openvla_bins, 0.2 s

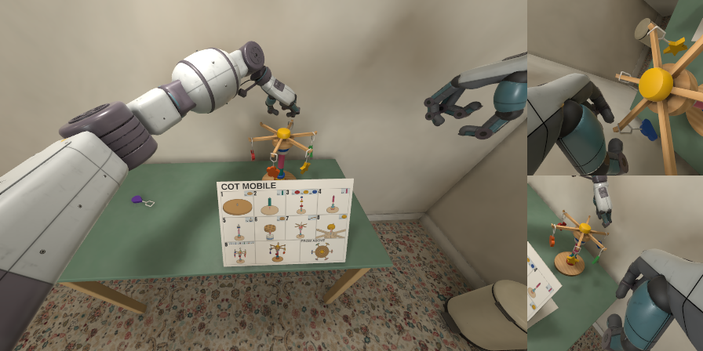R 420 -104 398, 0 73 69, -43 -62 65, 17, tips 24 32 133, 26 84 135, 9 54 93. L 81 -259 748, 12 32 94, -96 -21 19, 16, tips 24 -32 133, 25 -84 135, 9 -54 92. Base. Head -2 43. Camera 643, 0 -73 -69

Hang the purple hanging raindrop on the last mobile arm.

128 128 128 128 128 128 36 128 128 128 128 128 128 128 128 128 92 139 117 114 141 152 35 128 128 128 128 128 128 128 128 128 128 128 128 128 128
